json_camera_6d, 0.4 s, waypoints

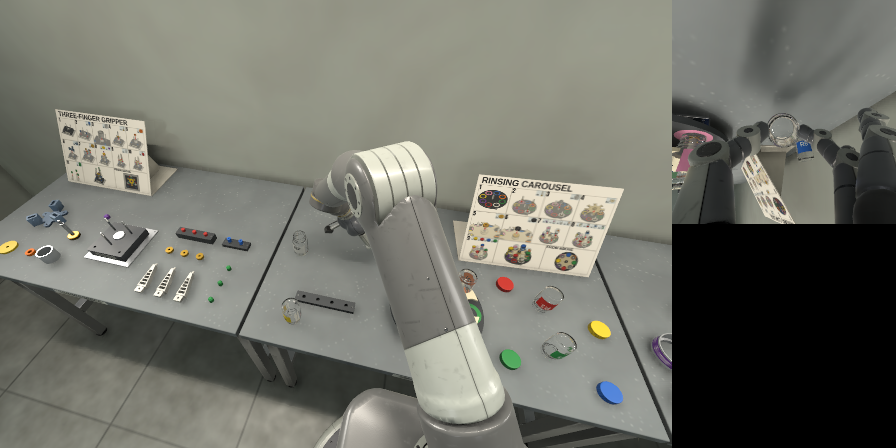R 123 29 986, 52 38 77, -18 -83 53, 36, tips 0 -31 176, 30 103 173, 0 28 178, -30 95 176. Base. Camera 854, 0 -66 -75
{"arm": {"position": [0.123, 0.029, 0.986], "rotation": [-0.835, 0.409, 0.368, -0.175, -0.832, 0.527], "gripper": 0.036, "thumb": [0.000, -0.031, 0.176], "index": [0.030, 0.103, 0.173], "middle": [0.000, 0.028, 0.178], "ring": [-0.030, 0.095, 0.176]}, "base": [0.000, 0.000, 0.000]}

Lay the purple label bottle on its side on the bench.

{"arm": {"position": [0.151, 0.042, 1.029], "rotation": [-0.706, 0.390, 0.591, -0.016, -0.843, 0.538], "gripper": 0.021, "thumb": [0.000, -0.023, 0.174], "index": [0.030, 0.101, 0.174], "middle": [0.000, 0.016, 0.175], "ring": [-0.030, 0.095, 0.176]}, "base": [0.000, 0.000, 0.000]}
